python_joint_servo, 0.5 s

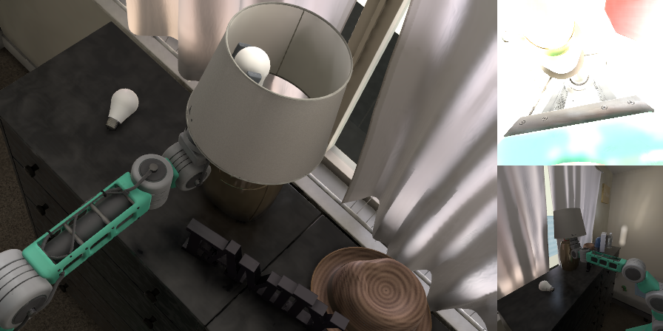R joints 46 23 13 59 10 -73 154, 494 -491 421, 23 -31 93, 97 16 -18, 57. Torso joints 516. Camera -161 -346 1271, 48 -15 -87, -2 -99 16
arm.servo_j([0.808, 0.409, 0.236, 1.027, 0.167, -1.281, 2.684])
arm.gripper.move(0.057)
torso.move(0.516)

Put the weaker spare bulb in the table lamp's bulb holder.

arm.servo_j([0.678, 0.525, 0.227, 0.817, 0.725, -1.077, 2.929])
arm.gripper.move(0.052)
